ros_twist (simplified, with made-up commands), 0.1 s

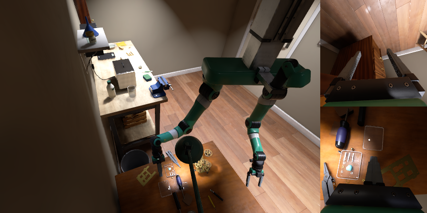R 318 -490 787, 54 15 -83, 27 -96 0, 0. L 329 200 637, 48 0 -88, 0 100 0, 80. Base. Camera 746 -509 1845, -72 1 -70, 0 100 1

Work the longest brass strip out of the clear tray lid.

right_twist: {linear: {x: 0.087, y: 0.034, z: -0.012}, angular: {x: 0.00, y: 0.00, z: 0.00}}
right_gripper: {position: 0.000}
left_twist: {linear: {x: 0.000, y: 0.000, z: 0.000}, angular: {x: 0.00, y: 0.00, z: 0.00}}
left_gripper: {position: 0.080}
cmd_vel: {linear: {x: 0.000, y: 0.000}, angular: {z: 0.00}}
